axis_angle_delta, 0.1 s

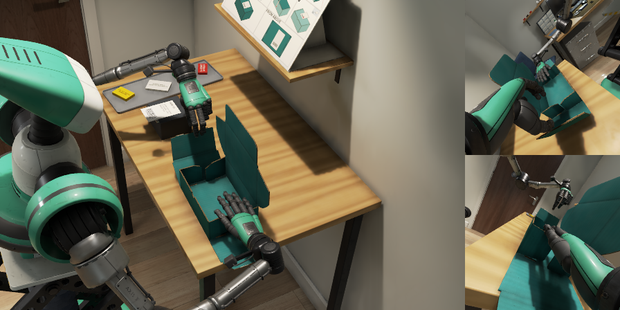R 456 -120 11, -8 56 -82, 11 83 55, 28, tips 51 105 74, 27 143 97, 4 153 102, -17 145 97, -40 123 85. L 481 165 172, 3 -21 -98, 5 98 -21, 55, tips 15 -12 125, 24 -82 125, 6 -82 125, -10 -40 66, -21 -40 59. Base. Camera -45 -1075 1255, 35 66 -66, 89 -45 2

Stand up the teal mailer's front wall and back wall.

right position: -0.1 0.0 -0.8; rotation: -0.28 0.96 0.00 1.8; gripper: 2.8; thumb: -0.1 0.0 0.1; index: 0.0 0.0 -0.1; middle: 0.0 0.0 0.0; ring: 0.0 0.0 0.0; little: -0.1 -0.3 0.3
left position: 0.4 4.1 -0.9; rotation: -0.95 0.29 -0.07 7.5; gripper: 5.5; thumb: 0.0 0.0 0.0; index: 0.0 0.1 0.0; ring: 0.0 0.0 0.0; little: 0.0 0.0 0.0
base: 0.0 0.0 0.0
